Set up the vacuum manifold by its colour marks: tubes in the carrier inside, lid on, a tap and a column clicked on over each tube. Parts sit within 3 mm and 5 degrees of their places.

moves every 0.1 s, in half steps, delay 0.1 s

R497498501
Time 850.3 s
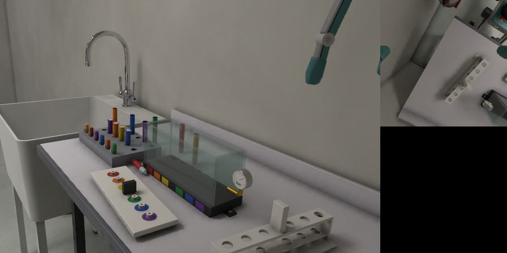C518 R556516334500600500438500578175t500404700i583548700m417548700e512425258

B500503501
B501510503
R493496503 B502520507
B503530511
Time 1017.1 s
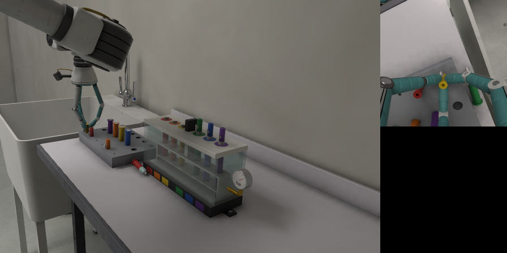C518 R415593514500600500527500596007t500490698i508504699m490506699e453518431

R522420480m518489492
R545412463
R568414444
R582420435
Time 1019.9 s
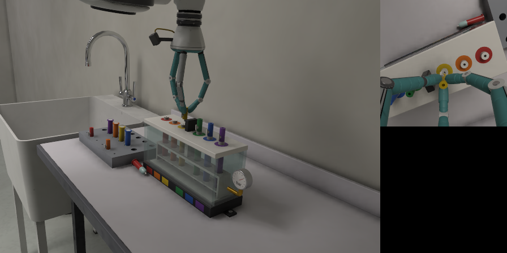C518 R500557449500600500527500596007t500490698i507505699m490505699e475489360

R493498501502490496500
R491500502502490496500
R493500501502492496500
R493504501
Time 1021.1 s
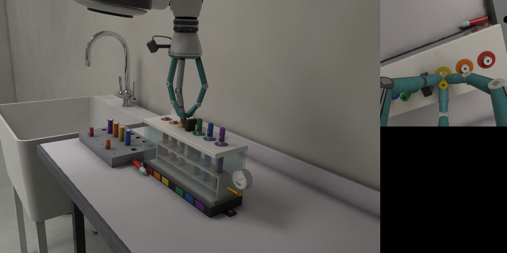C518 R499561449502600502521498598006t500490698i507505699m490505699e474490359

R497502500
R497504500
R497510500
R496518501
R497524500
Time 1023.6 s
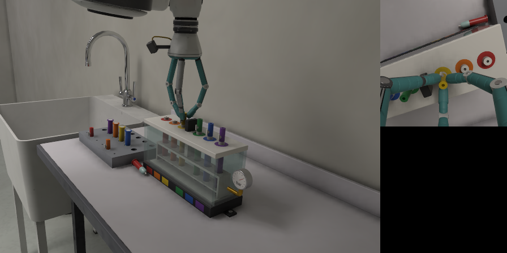C518 R499561449502600502521498598010t500488698i509505698m489506699e474491359

R491470502t500494500i506503500m495503500
R481454509500498500500t500497500i503502500m498501500
R452456524500492500500t500498501i503501501
R421472541499486501500i501500501m501500501e507496529
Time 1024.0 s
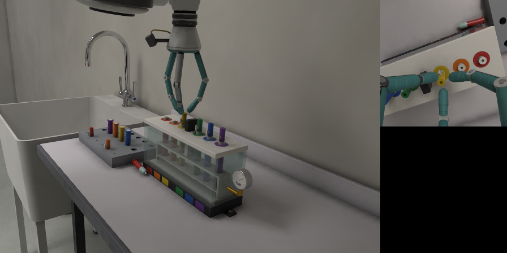C518 R498556450502600502521498598020t500484698i513508698m485508699e475490359

R393496555499482501500t500499501
R382514563499480501500i501501500m500501500
R376532565499480501500
R376542565499480501500
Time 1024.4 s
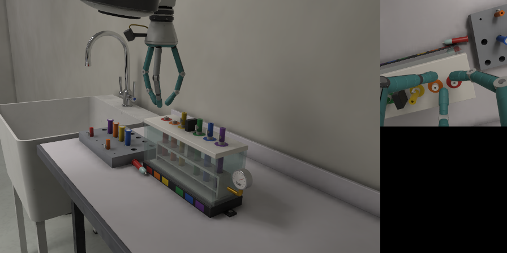C518 R481556459502600501511499599021t500483699i515508699m486509699e476490365

R377552564499482501500m499500500
R380558561499482501500
R385566560500482503500
R389574556500482503500e489544569
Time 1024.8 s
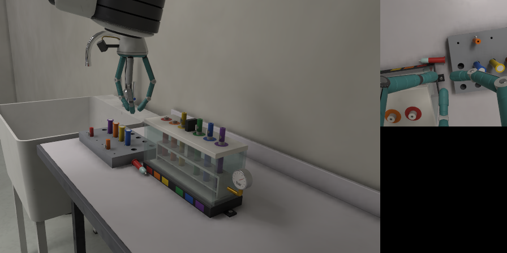C518 R464564468501600500501500600021t500483699i515509699m485509699e476497378

R401584551501484501500
R413590543500486500500
R439584530501490501500
R462570518
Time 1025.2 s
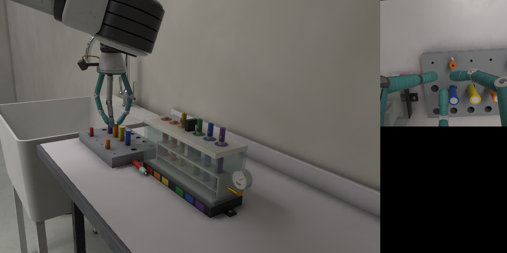C518 R447577477500600500492500600021t500483699i515509699m485509699e473505390

R483544508501496501500
hold
hold
hold
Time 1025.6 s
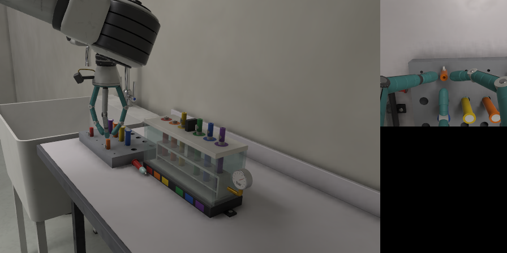C518 R442587479499600500488500599021t500483699i515509699m485509699e471510393

hold
R497504500
R497512500
R497520500
R497526500
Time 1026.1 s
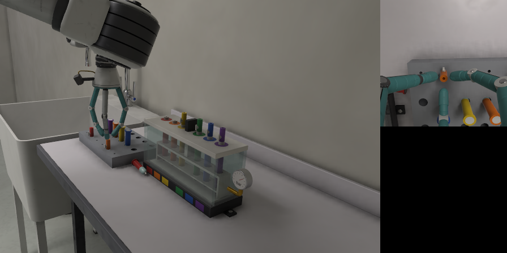C518 R442588479499600500488500599021t500483699i515509699m485509699e471511393

R497526500
R496522501
hold
hold
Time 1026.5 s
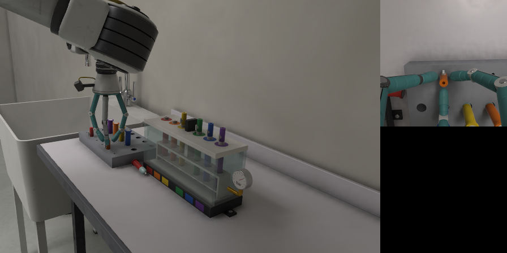C518 R442593479499600500488500599021t500483699i515509699m485509699e471513393

hold
Rt500503500i498499500m502499500
Rt500505500i496498500m504498500
Rt500505500
Rt500505500i496498500m504498500
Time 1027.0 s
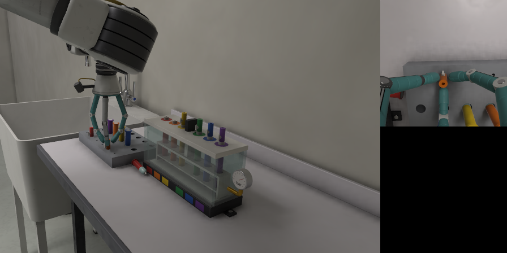C518 R442593480499600500488500599015t500487699i513508699m488507699e470513393

Ri496498500m504498500
Rt500503499i497498499m503498499
Rt500507497i492495496m508495496
Rt500511495i488492494m513492494
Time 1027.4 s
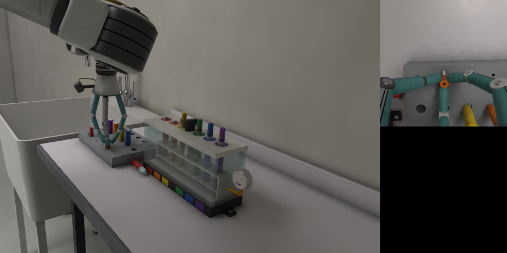C518 R442593479499600500488500599010t500490699i510506699m490506699e470513393

R497494500t500510496i487492495
R499468499
R502438496i487492495m512493495
R515404492
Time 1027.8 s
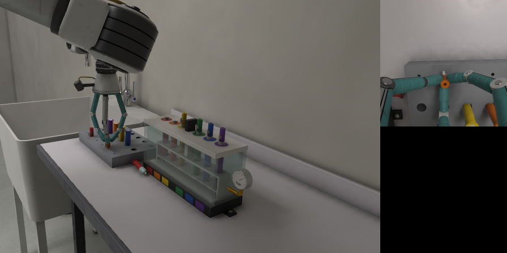C518 R442591479499600500488500599007t500492698i510506699m491505698e471513393

R532386485
R552382475
R571388466e521436452
R586400458e519436440
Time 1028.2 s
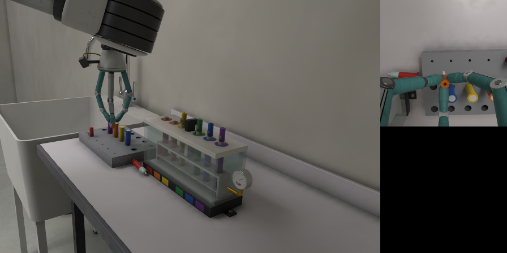C518 R449573477500600500488499599007t500492698i510506699m491505698e473505389

R595410456
R603422451
R608432450
R614444447
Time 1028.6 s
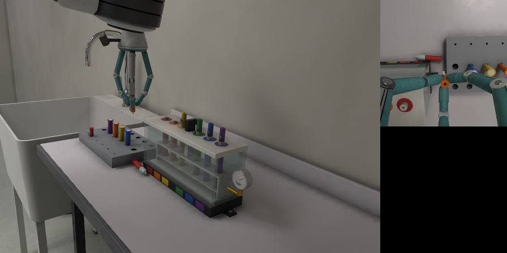C518 R465559469499600500488499599007t500492698i510506699m491505698e476495380

R616456447
R615474449
R605494452i486492494m513494495
R577516463
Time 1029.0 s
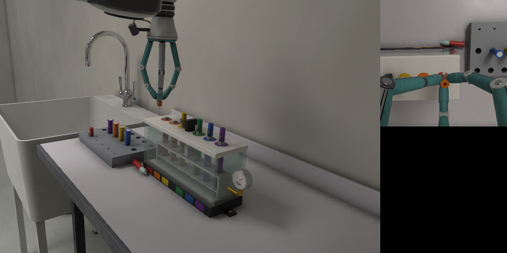C518 R485552461499600500488500599007t500492698i510506699m491505698e476491371

R545530476
R519526488500500497500
hold
hold
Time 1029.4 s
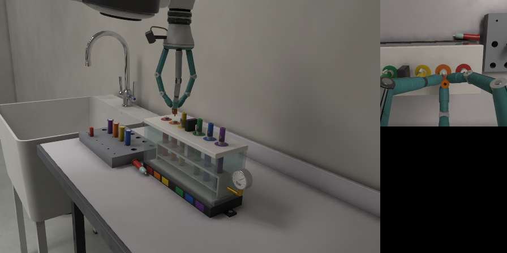C518 R493557457499600500488500599007t500492698i510506699m491506698e476491367

hold
hold
R499498499503506503500
R500498497505512506500
R499500496505512509500
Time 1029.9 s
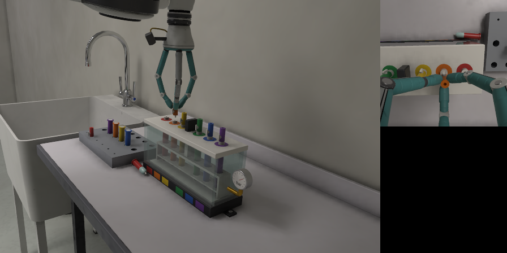C518 R493557457500600501489499599007t500492698i510506699m491506698e476491366

R499502496504510507500
R497506497t500508498i485492494
R497510500
R497512500
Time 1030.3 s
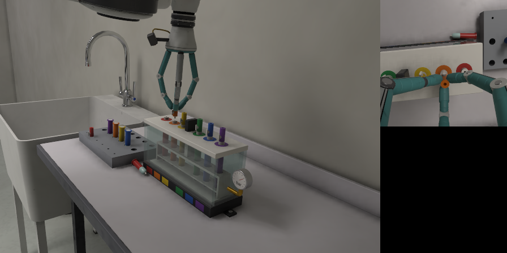C518 R494558456495600503495497600007t500492698i510506699m491506698e476491365

R497514500e499500496
Re500494497
hold
hold
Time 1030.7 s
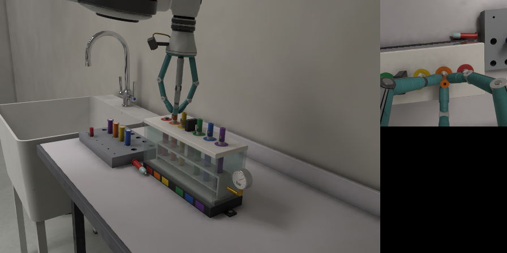C518 R494560456495600503495497600007t500491699i510506699m491506698e475491365

hold
hold
R496500501499500499500
R496504501496500498500
R496510501
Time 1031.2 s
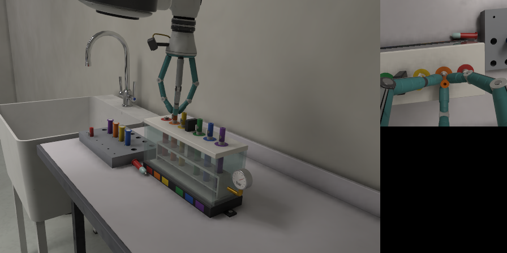C518 R494560456495600503495496600007t500491699i510506699m491506698e476491365

R497516500t500509497i484492493m513493495
R497524500t500510496i482491492m515491494
R496530498t500512495i481491492m516491493
R497532497
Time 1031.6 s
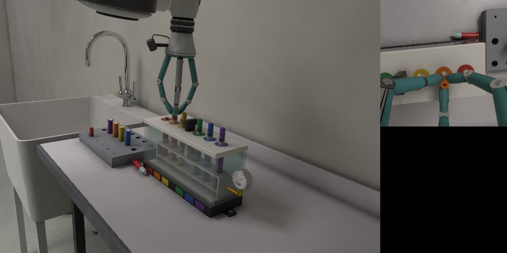C518 R494561457496600502495498600007t500491699i509505698m491506698e476491366

Rt500513495i483490493m516490493
R499514499
R499502499
R499496499
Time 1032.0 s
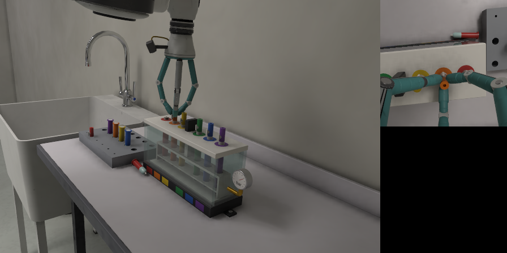C518 R493562457496600502495497600007t500491698i509505697m491505697e476492366

R499492499
R497492497
R496492498
R496492498t500510497i485491494m513492495
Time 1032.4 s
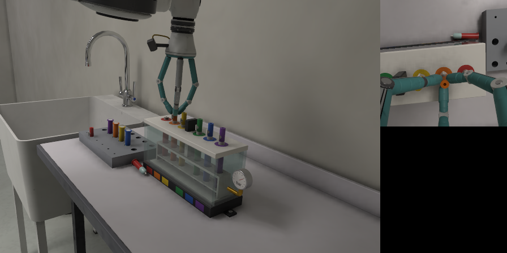C518 R494561456496600502495498600007t500491698i509505698m491505697e476491366

Rt500508498i488493496m511494497
R497492500
R497492500t500510497i486491495m513493495
Rt500512495i484490493m515491493
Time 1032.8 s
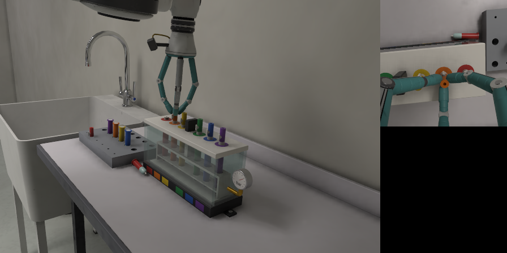C518 R494561456496600501495498600007t500491698i510506699m491505698e476491366

Rt500513495i482489492m517490492
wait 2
R494498500t500507498i491494497m508495497
R494500500t500500499i500500501m500500501
Rt500499500i501501500m499500500
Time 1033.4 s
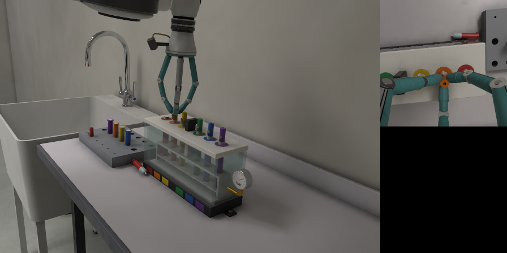C518 R494561456496600502495498600007t500491699i510505699m491505699e476491366

Rt500499500i501501500m499501500
R497494500t500498500i502501499m499501499
R497488500t500498500m498501500
R491472502t500494500i504502500m495502500
R483460507t500496501i502501501m497502501
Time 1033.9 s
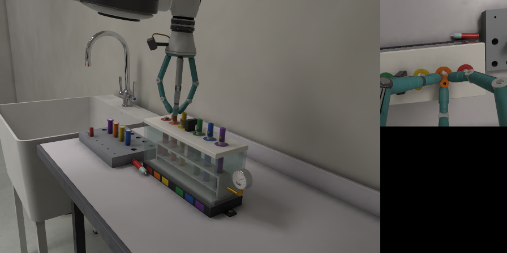C518 R494560456496600502495498600013t500488699i512507699m489507699e476491366

R459460526t500497501i502501501
R431472546m499501500
R407490564499498499500t500499500
R392506572
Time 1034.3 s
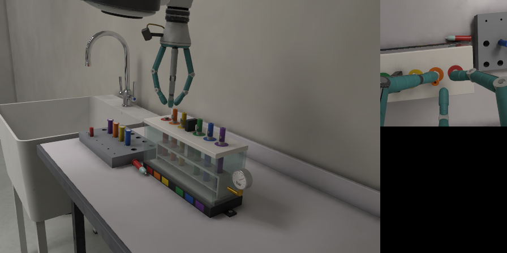C518 R488555460496600502495498600021t500483700i515508700m486509700e476490368

R388518576500498497500
R385528576e499522574
R385532576500498497500
R387536574
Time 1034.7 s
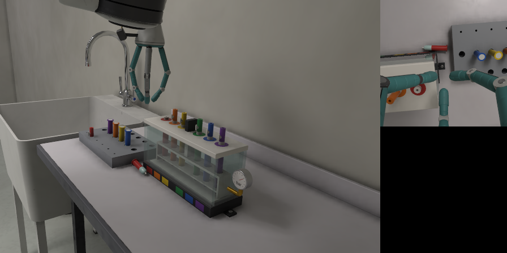C518 R471557472497600501494499600022t500483699i515508700m485509699e476494380

R387540574
R388544573
R391548573499498499500
R392552572
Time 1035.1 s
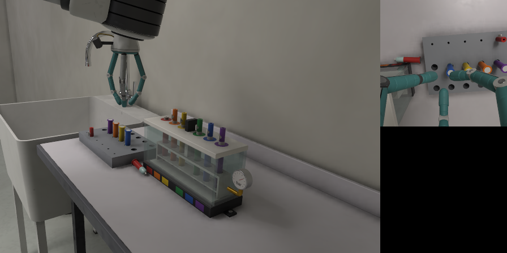C518 R453564485498600501494499600022t500483699i515508700m485509699e474499395

R394556570500498497500
R395558569
R401564564e457540578
R409568557
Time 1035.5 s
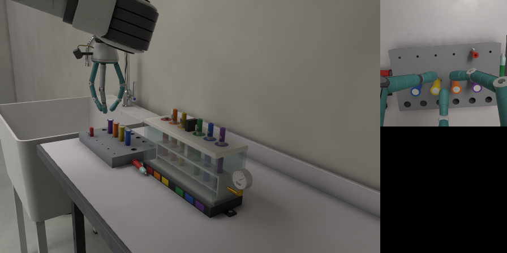C518 R435574497499600500493500600022t500483699i515508700m485509699e468507411

R432564544501500499500
R455554527
R477534513
R490516504
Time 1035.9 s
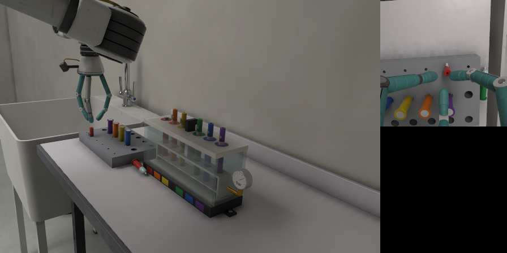C518 R423585505500600500493500600022t500483699i515508700m485509699e461513422

hold
hold
hold
R497504500
R497512500
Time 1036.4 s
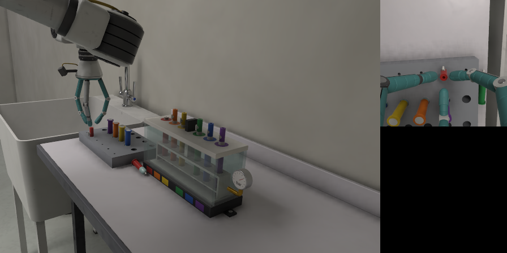C518 R422587505500600500493500600022t500483699i515508700m485509699e461514422

R497522500
R497526500
R496526498
R497522500
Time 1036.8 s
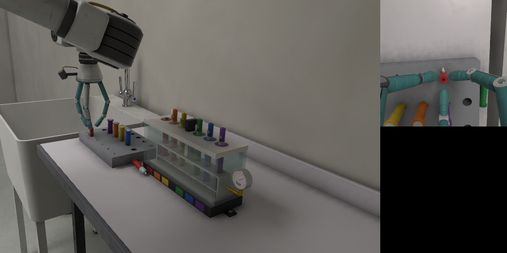C518 R422590505500600500493500600022t500483699i515508700m485509699e460516422

R497514500
R497506500
hold
Rt500503500i497499500m502499500
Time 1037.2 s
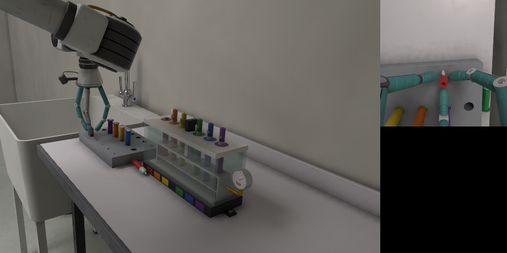C518 R422593505500600500493500600022t500483699i515508700m485509699e459517422

Rt500505500i495497500m503498500
Rt500505500i495497500m503498500
Rt500505500i495497500m503498500
Rm503498500
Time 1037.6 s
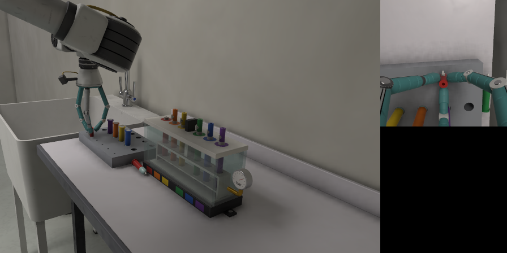C518 R422593505500600500493500600012t500488699i510506700m488507699e459517422

Rt500501500i499499499m503498500
Rt500503499i495497498m503498499
Rt500509497i488493495m510494496
Rt500512496i485492494m512493495
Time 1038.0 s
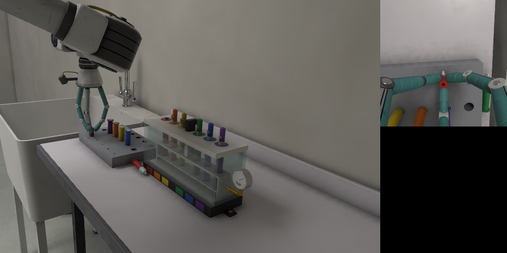C518 R422593505500600500493500600009t500489700i509505700m489506699e459517422

Rt500511496i486492494m512493495
R497494500
R499470499i488491495
R506444495m512493495
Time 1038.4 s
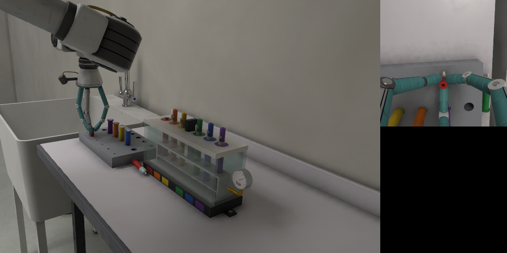C518 R422593505500600500493500600007t500490699i507506699m490506699e459517422

R528420480
R553410463
R578408449e549442438
R593414439
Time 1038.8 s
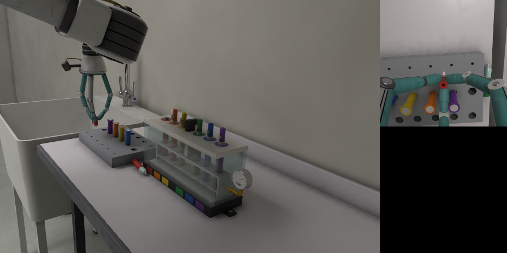C518 R428581502500600501493499600007t500490699i507505699m490506699e463512419

R600420435i489490495
R603426432
R606430430
R609434430
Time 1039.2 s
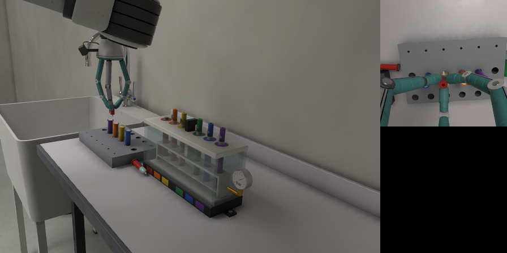C518 R445568491500600501493499600007t500490699i508505699m490506699e471503405

R610440428
R612444427
R613450426
R613456426499498499500e510462418
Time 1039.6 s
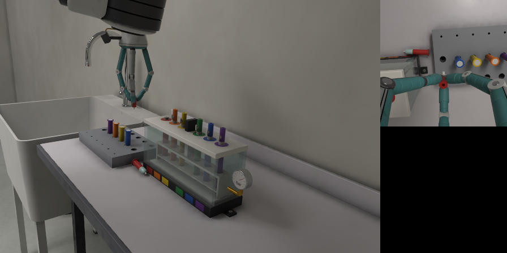C518 R464558479500600501493499600007t500490699i508505699m490506699e476497390

R610470428
R603484432
R577504448
R549520467
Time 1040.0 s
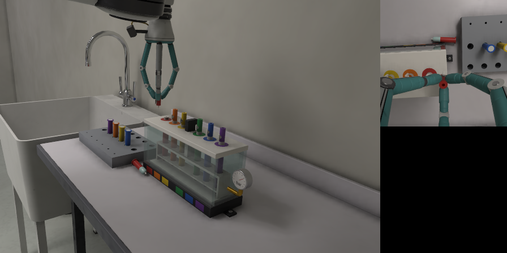C518 R481554469500600500492500600007t500490699i508505699m490506699e477491377

R521520484m512492495
R506512495
hold
hold
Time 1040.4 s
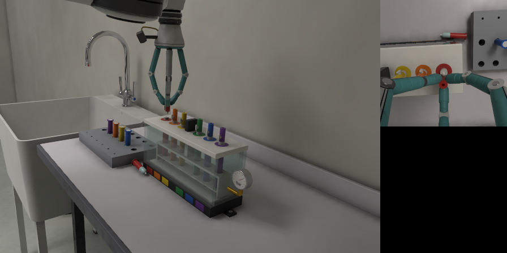C518 R487557465500600500492500600007t500490699i508505699m490506699e477492373

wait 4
R496496501
hold
hold
hold
R496498498501492501500
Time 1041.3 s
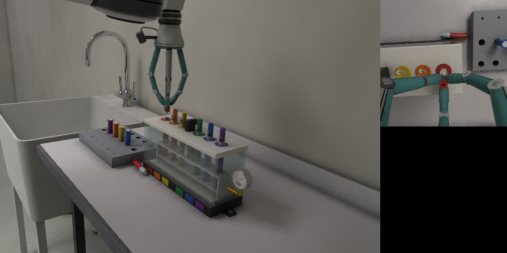C518 R487557465500600500492500600007t500490699i508505699m490506699e477492374

R493498498500484503500i489489495m512491495
R493500498500480503500
R494502500500484500500
R496508498500490500500
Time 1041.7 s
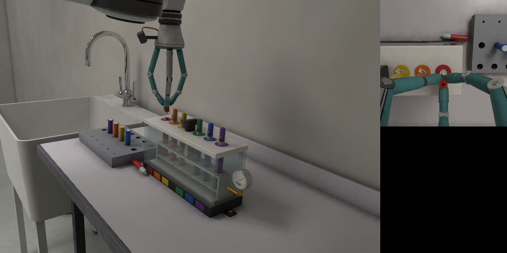C518 R487557465499600500485500599007t500490699i508504700m490506699e477492374

R496512498
R496514498
R497514500i488491495m511492495
hold
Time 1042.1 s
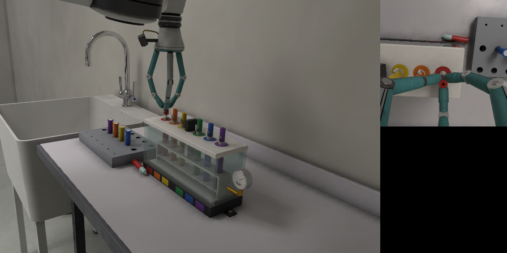C518 R487559464499600500481500598007t500490699i509504700m490506699e476492373

hold
hold
hold
R497500500500504506500
R500502500501506510500
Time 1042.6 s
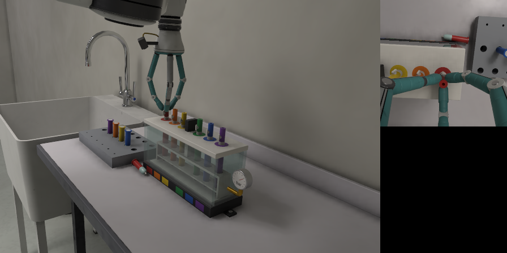C518 R487560465499600500481500598007t500490699i509504700m490505699e476493373

R500508500501506510500
R497516500i486491494m512492495
R497522500t500513496i484490493m514491494
R494528500499500501500t500514495i482489492m516490493
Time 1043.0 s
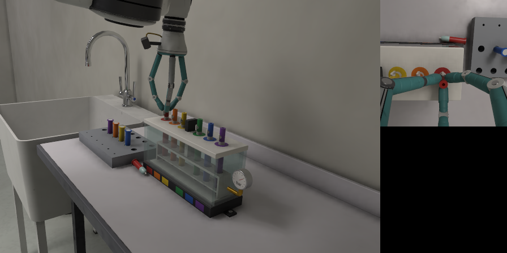C518 R487561465494600501484498599007t500490699i509504700m490505699e476493374

R497530500t500515495i482489492m516489493
Rt500515494i481490491m517490493
R496516498
R496502498
